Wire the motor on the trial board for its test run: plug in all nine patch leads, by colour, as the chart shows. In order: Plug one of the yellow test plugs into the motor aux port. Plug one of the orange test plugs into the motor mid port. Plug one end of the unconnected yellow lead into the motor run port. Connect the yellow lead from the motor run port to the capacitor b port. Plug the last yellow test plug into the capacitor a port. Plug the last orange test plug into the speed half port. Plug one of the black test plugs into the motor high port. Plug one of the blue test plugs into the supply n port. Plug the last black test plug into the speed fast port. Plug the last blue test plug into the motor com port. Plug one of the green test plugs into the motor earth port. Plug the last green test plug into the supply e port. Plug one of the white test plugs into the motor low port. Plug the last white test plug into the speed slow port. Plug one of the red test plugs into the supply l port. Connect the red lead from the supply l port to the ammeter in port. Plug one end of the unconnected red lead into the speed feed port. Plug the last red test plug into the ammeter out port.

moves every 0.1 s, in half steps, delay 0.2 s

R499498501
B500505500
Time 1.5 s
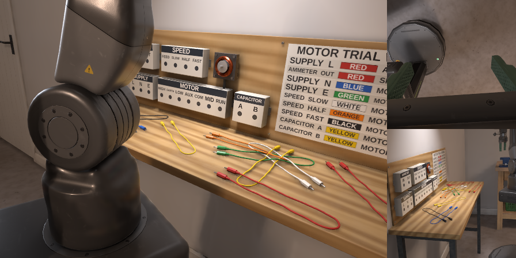C520 R568511306500600500557500418110e487427342

B499517500
B499532500
B498545500
B498552500
B498553501
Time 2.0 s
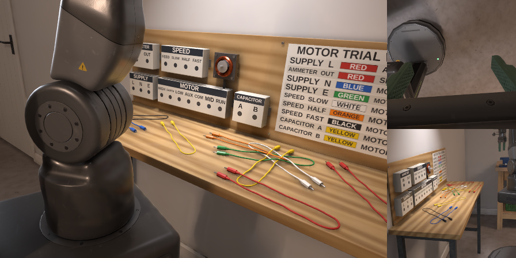C520 R562511314500600500557500417110e482427348

B498549501
B499539500
B499525500
hold
hold
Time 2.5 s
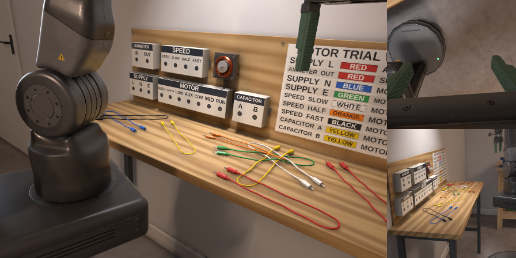C520 R547511335500600500557500418110e467427369

hold
R499500501
hold
hold
hold
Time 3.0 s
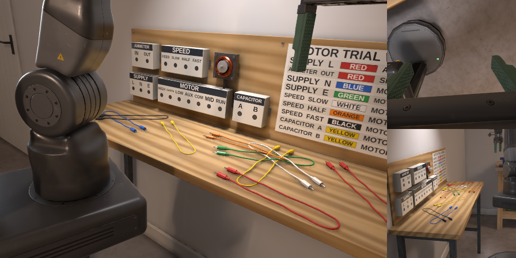C520 R547511335500600500557500418110e465427371

hold
R499504501
R499516501e500518500
R499532501e500536500
R499546501e500544500
R499552501e503542500
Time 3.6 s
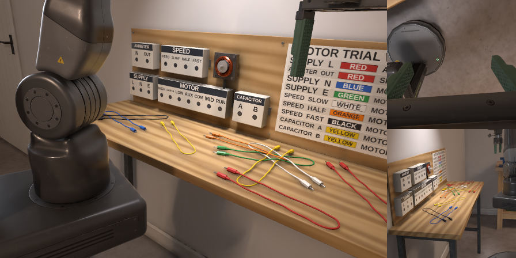C520 R547514335500600500557500418110e465428371

R497546503e501540499
R497538503e500540500
R499536501e499540501
R499532501e499540501
R499522501e496536501
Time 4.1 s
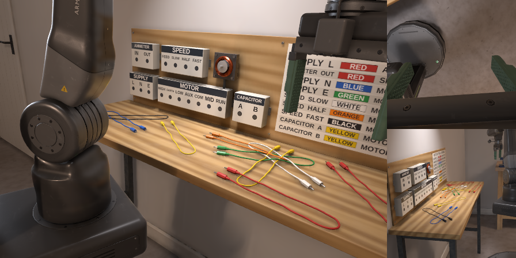C520 R547527336500600500557500418110e466440371

hold
hold
hold
hold
hold
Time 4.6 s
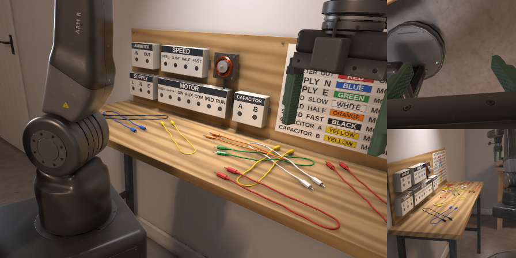C520 R547531336500600500557500418110e465447371

R487506530501494499460
R475512562503486495460
R467516586505482493460
R463518597506480492500
R463520603509478492500
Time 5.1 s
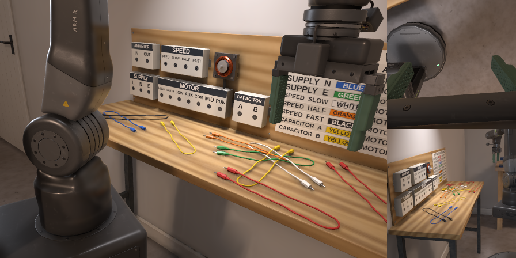C520 R543533344502600502562500422110e461446373

R463518603509478492460
R463518603509478492460
R460520603510478493471
R460520603509478495500
R462518604509478495500
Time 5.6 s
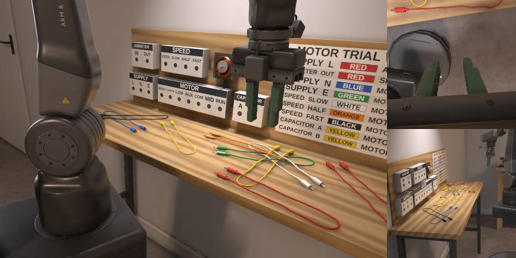C520 R533538372508599509577499436024e445444377

R462518604510478493500
R459520604512478495500
R459520604510478496500
R462518604510478496500
R462518604513478496500
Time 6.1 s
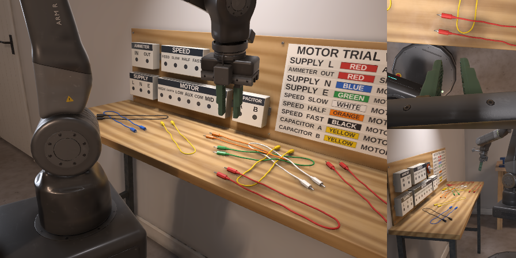C520 R522544401511598519589499454024e436444374

R462520604513478496500
R462520604511478498500
R460518605511478498500
R460518605511478498500
R459518604511476498500
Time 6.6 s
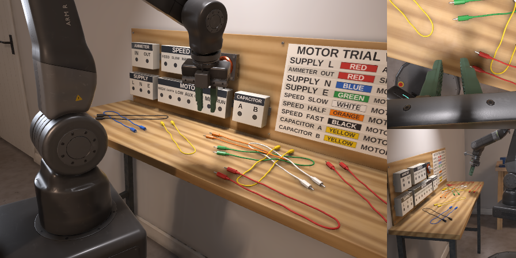C520 R511550429509595530596500473024e437444373

R462518604513476499500
R460518605513478499500
R459518604513478499500
R459518604511478501500
R459518604511478501500
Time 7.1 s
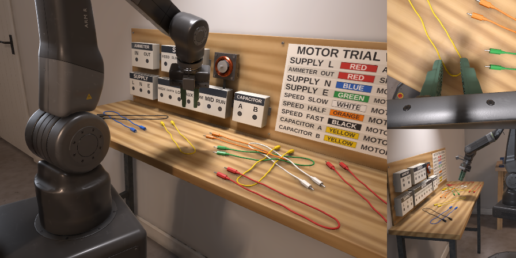C520 R500555458503591541600500494024e445444381

R460520605513478502500
R463522603513478502500
R466526603513476502500
R475536601513476502500
R486544596513476502500
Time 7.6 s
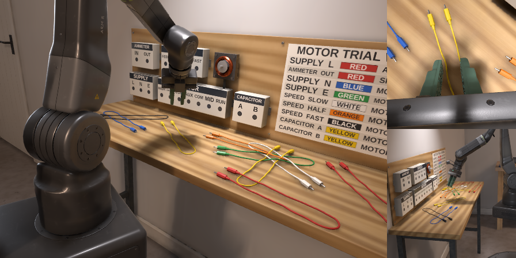C520 R489561486493587549599500515024e452447399

R499546576511480503500
R505540554508486503500
R506524527504492502500
hold
hold
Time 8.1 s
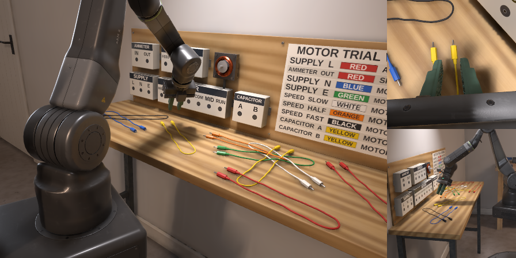C520 R487572507482582554595500532024e461455421

hold
R501498499
hold
R500498497
R500496497
hold
R500498497
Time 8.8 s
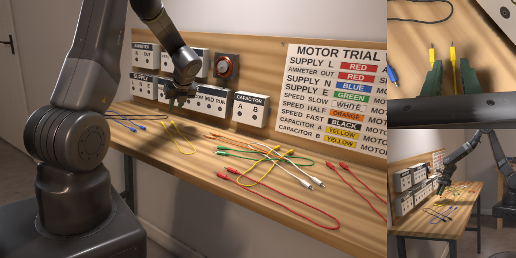C520 R487573507481582554594500533024e462456422

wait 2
R495520510
R493544522503498500500
R491560529
R491562526
R492552521
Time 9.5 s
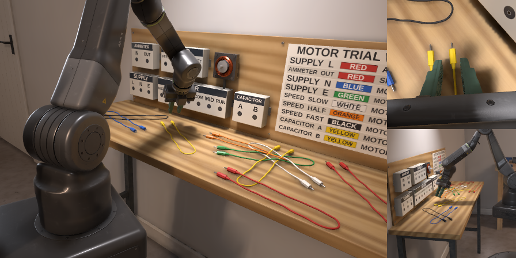C520 R486577510481582554594500534024e463458426

R494538514
R497520505
hold
hold
R499500499500500500476
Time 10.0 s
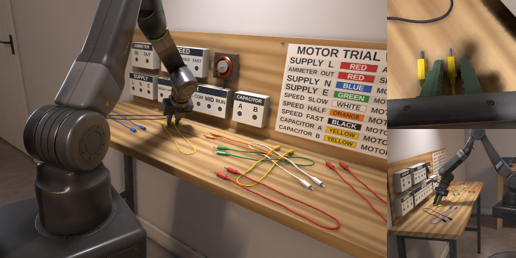C520 R485590515480581555594500534024e466465437

hold
hold
hold
hold
hold
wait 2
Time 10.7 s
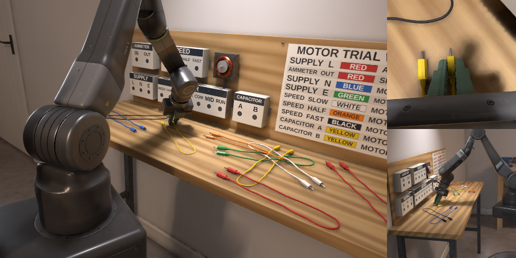C520 R484590515480581555594500534011e466465437

R501472499500506500500
R504446499499514499500
R506438500496524498500
R506448500494532500500
R507454502494536500500
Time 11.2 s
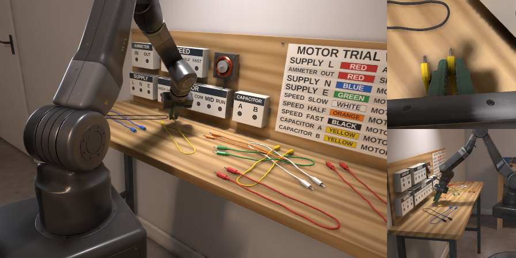C520 R485582515485582555596500527011e463462433

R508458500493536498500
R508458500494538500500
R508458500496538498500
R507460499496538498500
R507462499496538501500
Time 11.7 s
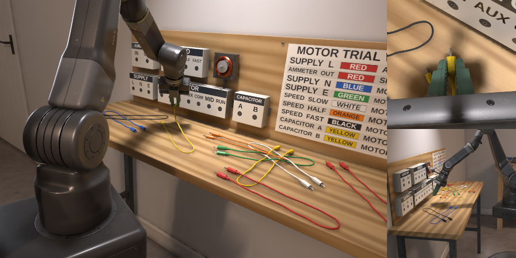C520 R487570516504585552600500493011e455457426

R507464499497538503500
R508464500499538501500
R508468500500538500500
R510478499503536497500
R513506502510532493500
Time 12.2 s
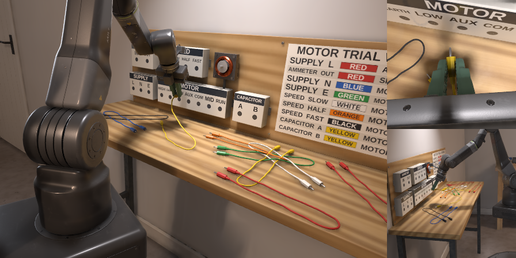C520 R489560516520587545591500458012e450454422

R510534505515524489500
R504552504510514493500
R501552501
R501532499503500500500
R500510497503500500500
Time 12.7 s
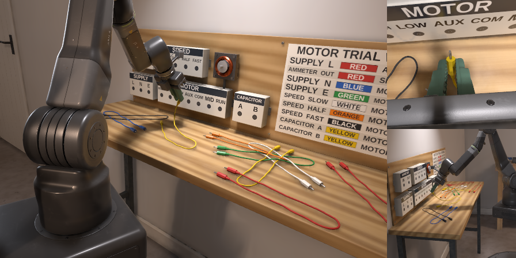C520 R491567518535582545579499439012e450457427

hold
hold
R489500475496498504500
R480500451490496507500
R489500448485492511500
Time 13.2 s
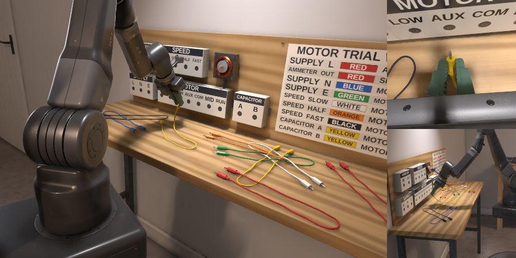C520 R491570517535582545580500439012e451458429

R504504459478490514500
R512508465472488517500
R515508465471486518500
R519510464469484520500
R522512462471482518500
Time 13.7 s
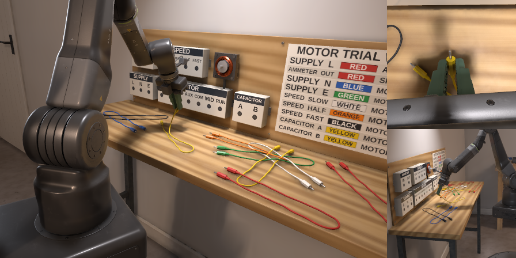C520 R491571506521593532585499447012e451455424

R526516460472478514500
R531524456474474510500
R532542458483472508500
R530558462494472503500
R521560473501480499500
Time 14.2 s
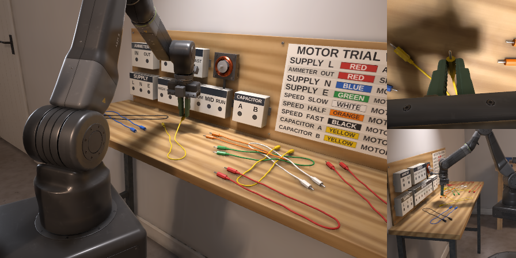C520 R498577495503600509594500466012e458458428

R511552485501490499500
R505530493
R500512494
hold
hold
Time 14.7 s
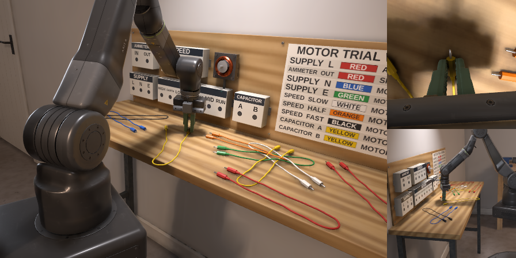C520 R502589491502600509598500478012e464463434

R500508494500500500515
hold
hold
hold
hold
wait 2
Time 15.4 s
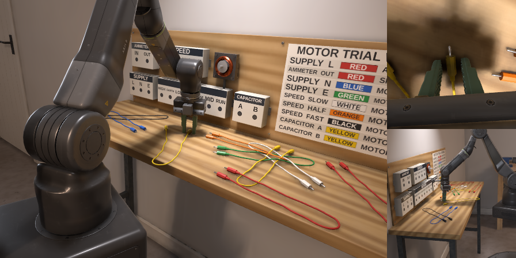C520 R502590491502600509598500478027e464463434

hold
hold
R497496497
hold
hold
hold
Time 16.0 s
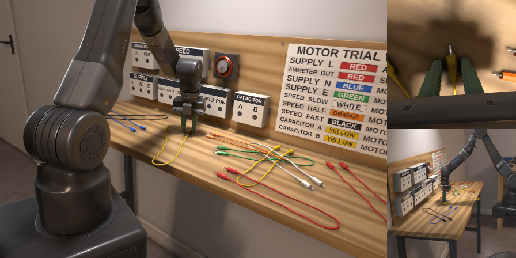C520 R502590491502600509598500478027e464463434

R500470497
R499438493
R497418476501500499500
R500412457
R509420438504500499500
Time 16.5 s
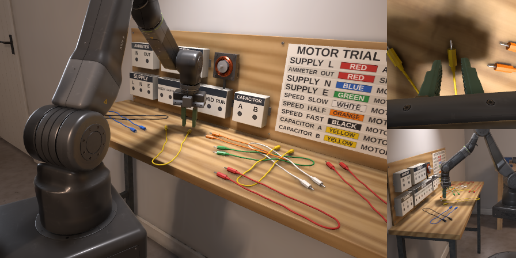C520 R501581490502600509598500478027e462460430

R520432426
R532448415504500499500
R540462410504500499500
R545472406503500500500
R548476406503500500500
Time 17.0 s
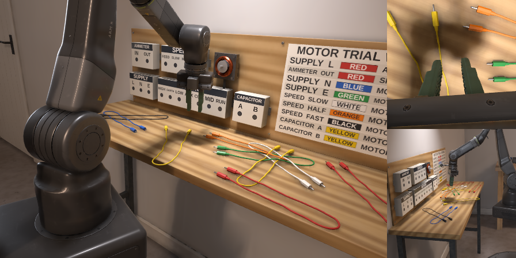C520 R507563471503599514598500478027e457450408

R549476408504500499500
R548476406
R546476408501500499500
R548478409503500497500
R549478408503500497500
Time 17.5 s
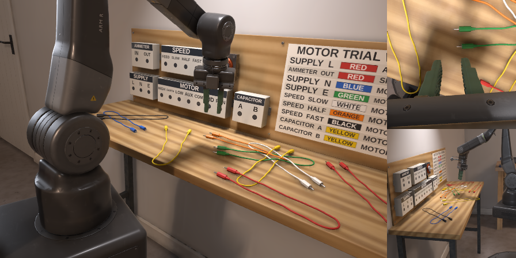C520 R520556445503598517598500478027e455446392

R549478408503500500500
R549476408503500500500
R550476409503500497500
R549476408503500497500
R549478408
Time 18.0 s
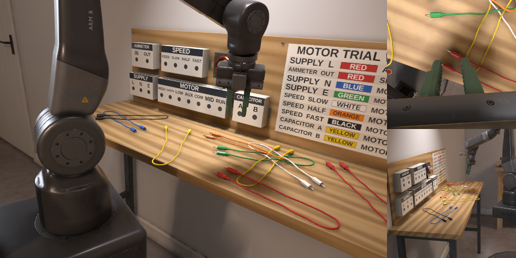C520 R533549420504598521598500479027e454445384

R549478408501500499500
R547476412503500497500
R540478424
R530484444501502499500
R516490470
